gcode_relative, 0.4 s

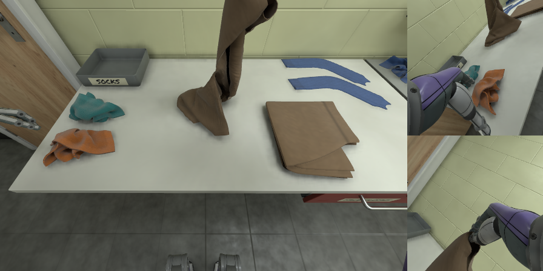R 592 -81 1217, 56 24 -79, 73 30 61, 0, tips 16 39 125, 22 53 126, 10 55 127, -12 47 121. L 381 480 932, 0 0 -100, -87 49 0, 96, tips 15 12 123, 21 -106 124, 4 -106 125, -13 -107 122. Base. Head 0 55. Camera 171 0 1260, 57 0 -82, 0 -100 0

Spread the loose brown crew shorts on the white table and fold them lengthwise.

T1 G91 G1 X6.4 Y6.1 Z46.0 A2.8 B-6.3 C0.7 S0.0
